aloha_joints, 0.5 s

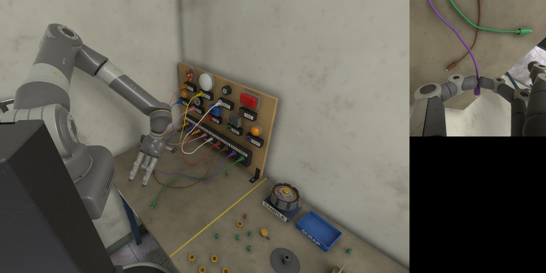R joints -17 71 -51 122 -74 -74 -53, 404 -130 92, -7 28 -96, -93 33 16, 0, tips 0 -13 158, 30 102 173, 0 10 160, -30 108 170. Torso joints 935. Base. Camera -367 -329 798, 82 -6 -58, -7 -100 0
[-0.302, 1.230, -0.887, 2.125, -1.293, -1.290, -0.929, 0.00, 0.000, -0.013, 0.158, 0.030, 0.102, 0.173, 0.000, 0.010, 0.160, -0.030, 0.108, 0.170, 0.935, 0.000, 0.000, 0.000]

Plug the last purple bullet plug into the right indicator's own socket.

[-0.148, 1.197, -0.940, 2.084, -1.351, -1.346, -0.613, 0.00, 0.000, -0.006, 0.154, 0.030, 0.095, 0.176, 0.000, 0.000, 0.154, -0.030, 0.108, 0.170, 0.935, 0.000, 0.000, 0.000]
